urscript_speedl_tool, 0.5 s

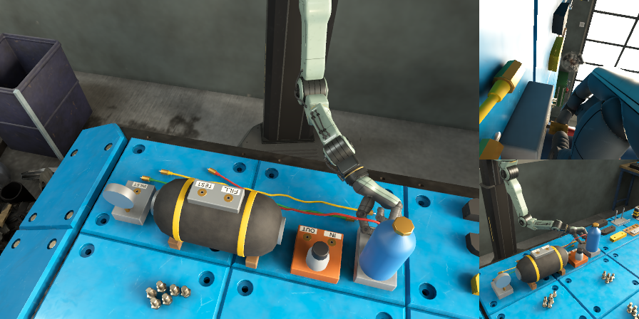R 346 932 429, -14 44 -89, 96 -16 -23, 1, tips 20 42 128, 24 70 130, 8 54 76, -14 52 68. Base. Camera 1790, -2 80 60, 100 3 0

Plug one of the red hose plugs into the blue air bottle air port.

speedl(in_tool([0.004, -0.002, 0.002, 0.11, -0.01, 0.06]), a=5)
rq_move(255)
set_thumb([-0.001, -0.003, 0.004])
set_index([0.002, -0.002, 0.000])
set_middle([0.000, 0.000, 0.000])
set_ring([0.000, 0.000, 0.000])
set_base([0.000, 0.000, 0.000])
